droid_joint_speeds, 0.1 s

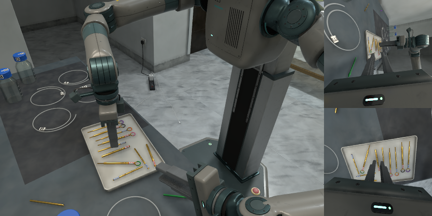R joints 82 7 -93 85 -98 85 -84, 601 69 854, 1 1 -100, -30 -95 -1, 17. L joints 27 71 -42 102 143 -50 3, 543 300 915, 24 -91 -34, 8 -33 94, 24. Torso joints 690. Base. Camera 736 648 1425, -38 -70 -61, -88 48 0

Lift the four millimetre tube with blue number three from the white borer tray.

[0.01, 0.50, -0.07, 0.64, -0.05, -0.06, -0.62, 0.87, 0.00, 0.00, 0.00, 0.00, 0.00, 0.00, 0.00, 0.81, 0.000, 0.000, 0.000, 0.00]
